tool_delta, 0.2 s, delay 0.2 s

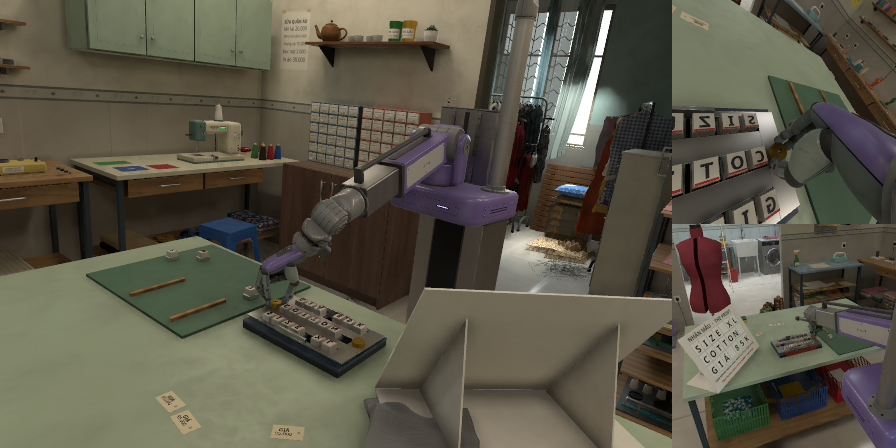R -101 471 988, 0 100 0, -99 0 -12, 19, tips 15 29 122, 24 63 123, 6 63 122, -8 28 69, -16 30 59. Base. Camera 518, 2 27 96, 100 -8 0

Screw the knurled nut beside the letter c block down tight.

R500499500500500486499t499501500i500501500m499500500r500500501l500501501 B500500500
